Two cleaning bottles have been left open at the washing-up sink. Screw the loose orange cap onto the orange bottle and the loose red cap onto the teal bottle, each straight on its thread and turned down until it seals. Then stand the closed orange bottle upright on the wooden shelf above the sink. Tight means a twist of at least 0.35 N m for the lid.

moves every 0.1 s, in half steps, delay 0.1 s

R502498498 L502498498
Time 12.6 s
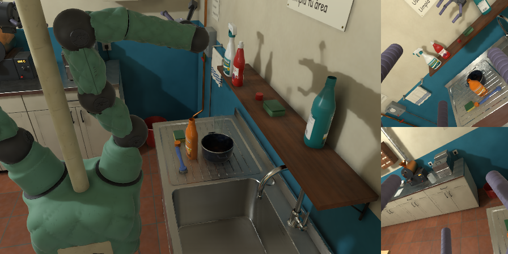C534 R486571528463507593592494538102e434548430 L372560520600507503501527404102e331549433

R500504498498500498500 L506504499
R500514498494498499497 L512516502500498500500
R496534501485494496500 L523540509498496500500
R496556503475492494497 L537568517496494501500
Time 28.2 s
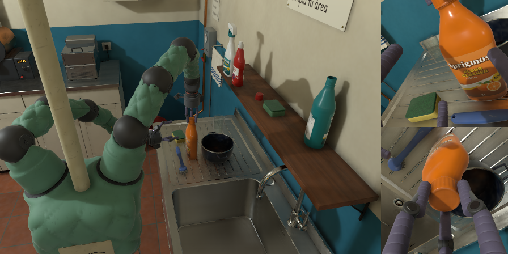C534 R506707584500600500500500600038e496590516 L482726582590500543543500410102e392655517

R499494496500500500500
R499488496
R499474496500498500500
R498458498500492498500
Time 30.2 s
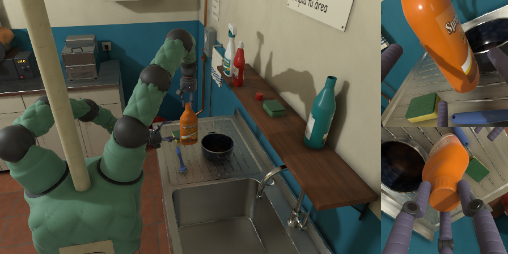C534 R501689588500600500400500491038e492581513 L482726582590500543543500410102e392655517

R430496462500486500500
R426492460
R428490464
R437492467
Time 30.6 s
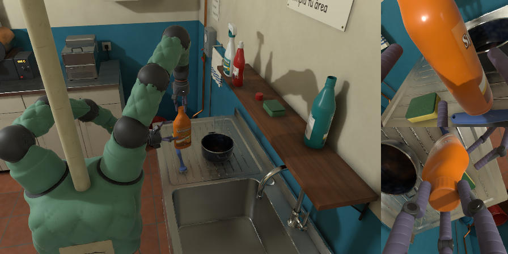C534 R491690583500600500403500478038e489577510 L482726582590500543543500410102e392655517

R452492475
R467492481 L497496496500500500464
R480490489
hold
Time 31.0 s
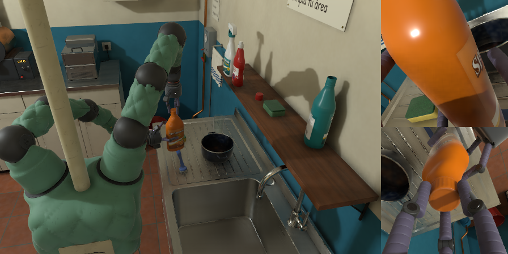C534 R482690578500600500403500478038e486575509 L482726582590500543543500410102e392655517

hold
hold
hold
hold
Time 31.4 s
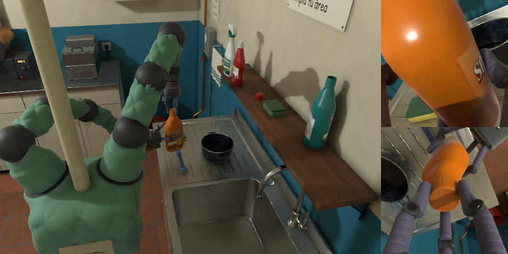C534 R481690578500600500403500478038e486574508 L482727582590500543543500410085e392655517

hold
hold
R497490496500514500500
R497490496500532500500
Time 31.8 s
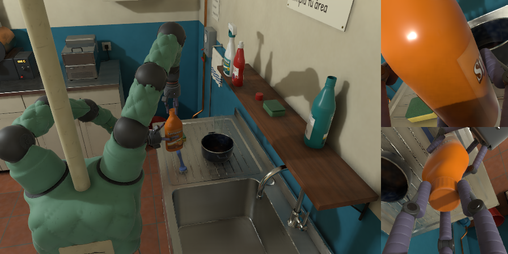C534 R481690578500600500403500478038e486574508 L482726582590500543543500410085e392655517

R497490496500554500500
R497490496500570500500
R497490496500578500500
R499490496500580500500
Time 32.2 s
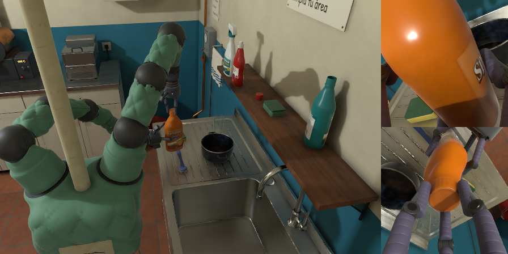C534 R481690578500600500400500502038e486575508 L482726582591500542542499409085e392655517

R500490498500572500500
R500490498500560500500
R498490498502544500500
hold
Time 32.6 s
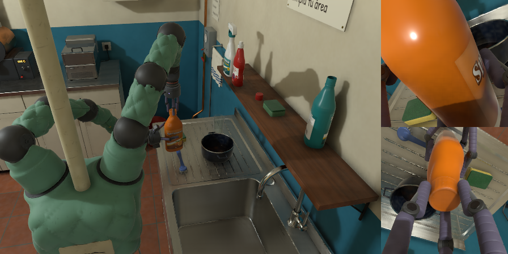C534 R481690578500600500408500538038e486575508 L482726582592501538538499408085e391655518

hold
hold
hold
L498494498502490498517
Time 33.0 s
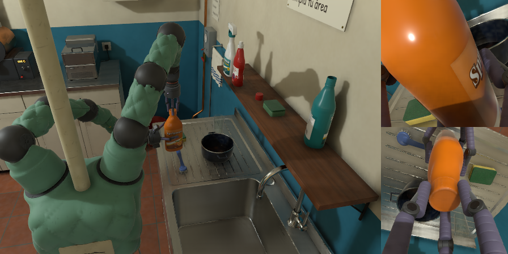C534 R481690578500600500411500545038e486575508 L482726582592501539539499408085e392655518

L496494499
hold
hold
hold
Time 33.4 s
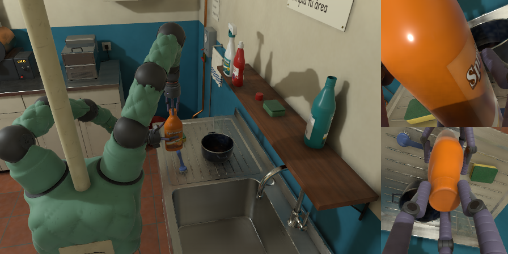C534 R481690578500600500413500549038e486575508 L481726582591500541541499409096e392655517

R499490496
R506490501500498500500 L497496496
R517490506
R535488515
